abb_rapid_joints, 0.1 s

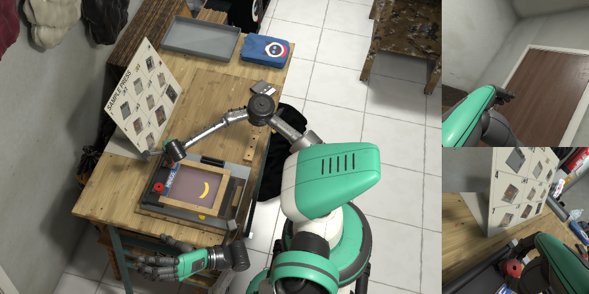R joints 114 31 -108 83 69 -96 114, 609 -210 84, 2 0 -100, 44 -90 1, 26, tips 14 25 124, 24 65 125, 7 67 125, -10 43 56, -22 42 51. L joints 57 14 8 144 -11 -93 67, 450 326 457, 99 -12 -9, -15 -89 -44, 96, tips 15 12 123, 21 -106 124, 4 -106 125, -13 -107 122, -28 -104 102. Torso joints 221. Base. Camera 166 878 1640, 14 -61 -78, -96 -26 4
T_ROB_R: MoveAbsJ [113.7,31.3,-107.9,83.3,69.2,-96.4,113.5], vmax, fine, tool0;
T_ROB_R: g_MoveTo 25.8;
T_ROB_R: Set_thumb [14.3,25.1,123.9];
T_ROB_R: Set_index [24.1,64.6,124.8];
T_ROB_R: Set_middle [6.8,67.2,125.0];
T_ROB_R: Set_ring [-10.0,43.4,55.6];
T_ROB_R: Set_little [-21.8,41.9,51.0];
T_ROB_L: MoveAbsJ [56.8,14.3,7.7,144.1,-11.1,-93.2,66.9], vmax, fine, tool0;
T_ROB_L: g_MoveTo 96.0;
T_ROB_L: Set_thumb [15.0,12.0,123.1];
T_ROB_L: Set_index [21.1,-105.6,124.2];
T_ROB_L: Set_middle [4.0,-106.2,125.3];
T_ROB_L: Set_ring [-12.6,-106.9,121.5];
T_ROB_L: Set_little [-28.1,-104.4,102.2];
Set_torso [221.1];
Set_base [0.0,0.0,0.0];

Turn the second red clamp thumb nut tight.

T_ROB_R: MoveAbsJ [111.3,20.7,-107.7,64.7,78.1,-108.6,130.8], vmax, fine, tool0;
T_ROB_R: g_MoveTo 11.0;
T_ROB_R: Set_thumb [17.1,49.7,115.9];
T_ROB_R: Set_index [22.0,52.3,120.7];
T_ROB_R: Set_middle [6.1,53.2,120.0];
T_ROB_R: Set_ring [-10.3,42.9,55.7];
T_ROB_R: Set_little [-21.1,41.1,51.7];
T_ROB_L: MoveAbsJ [57.0,14.3,7.7,144.1,-11.0,-93.3,66.8], vmax, fine, tool0;
Set_base [0.0,-0.1,0.0];
